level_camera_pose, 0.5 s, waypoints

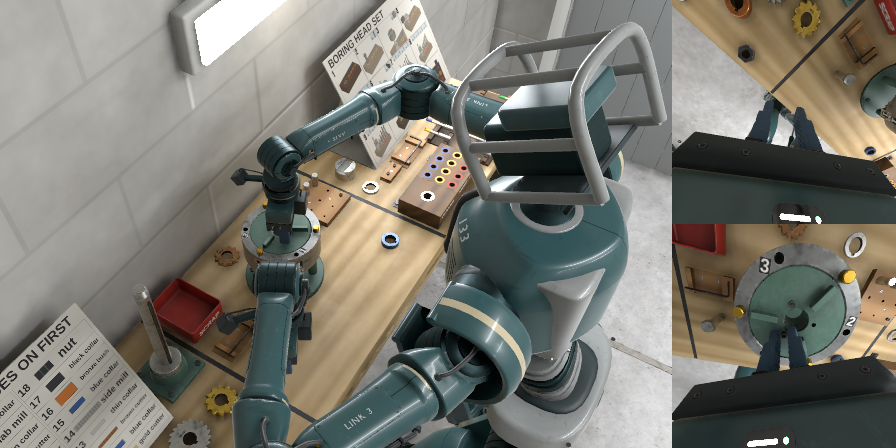R -105 1060 888, 0 100 0, 10 0 99, 12. L -87 1020 589, 0 100 0, 0 0 100, 30. Base. Camera 1219, 0 76 65, 100 0 0
R474765472500600500510500599012 L478755397500600500500500600030 B500500500

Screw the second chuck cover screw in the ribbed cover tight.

R474765472499600501458499591000
